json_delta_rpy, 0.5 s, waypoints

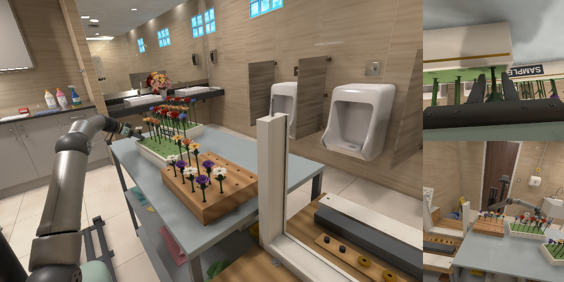R 474 608 219, 79 5 -61, -6 100 0, 28. Base. Camera 195 -524 566, 52 78 -35, 81 -58 -10

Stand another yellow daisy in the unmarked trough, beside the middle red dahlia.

{"arm": {"position": {"x": -12.6, "y": -1.0, "z": 10.2}, "rotation": {"roll": 0.0, "pitch": 0.1, "yaw": 0.0}}, "base": {"forward": 0.0, "left": -0.1, "turn_left": 0.0}}
